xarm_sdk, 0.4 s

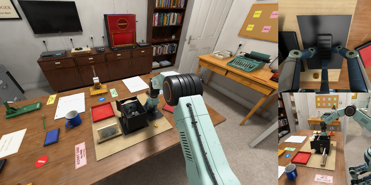R 558 -181 798, 2 0 -100, -50 -86 -1, 33, tips 0 -27 146, 23 13 146, -17 11 144. Base. Camera 59 172 1431, 72 -35 -60, -43 -90 0
arm.set_servo_cartesian([558.2, -181.2, 798.4, -179.5, -0.9, -30.3])
arm.set_gripper_position(198)
arm.move_thumb(0.0, -26.6, 145.8)
arm.move_index(23.2, 13.3, 146.2)
arm.move_middle(-17.5, 10.5, 143.9)
base.move(0.0, 0.0, 0.0)

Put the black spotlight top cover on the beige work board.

arm.set_servo_cartesian([557.9, -180.6, 794.0, -179.4, -1.1, -30.3])
arm.set_gripper_position(120)
arm.move_thumb(0.0, -27.7, 145.8)
arm.move_index(24.2, 14.2, 146.1)
arm.move_middle(-18.5, 11.5, 143.9)
